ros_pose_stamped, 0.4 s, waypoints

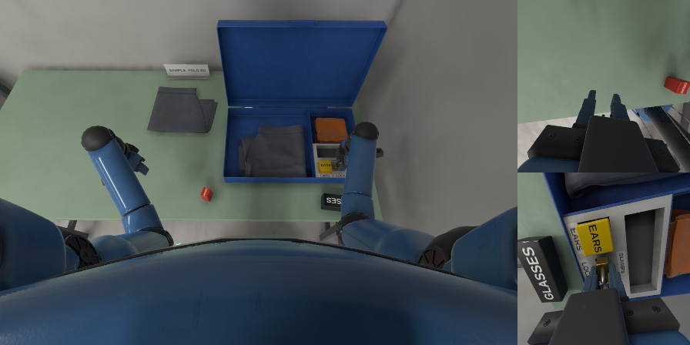R 496 -329 78, 0 0 -100, 100 -1 0, 19. L 441 423 161, 9 0 -100, -35 -94 -3, 30. Base. Head 0 66. Camera 90 0 912, 41 0 -91, 0 -100 0
right_pose: {position: {x: 0.4963, y: -0.3286, z: 0.0782}, orientation: {x: -0.709, y: -0.705, z: -0.001, w: 0.002}}
right_gripper: {position: 0.0194}
left_pose: {position: {x: 0.4414, y: 0.4233, z: 0.1614}, orientation: {x: -0.983, y: 0.179, z: -0.042, w: 0.006}}
left_gripper: {position: 0.0297}
base: {forward: 0.0000, left: 0.0000, turn_left: 0.000}
head: {pan: 0.000, tilt: 1.148}

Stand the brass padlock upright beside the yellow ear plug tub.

right_pose: {position: {x: 0.4961, y: -0.3287, z: 0.0670}, orientation: {x: -0.713, y: -0.701, z: -0.001, w: 0.002}}
right_gripper: {position: 0.0003}
left_pose: {position: {x: 0.4412, y: 0.4232, z: 0.1616}, orientation: {x: -0.983, y: 0.179, z: -0.045, w: 0.007}}
left_gripper: {position: 0.0290}
base: {forward: -0.0003, left: 0.0003, turn_left: 0.000}
head: {pan: 0.002, tilt: 1.146}
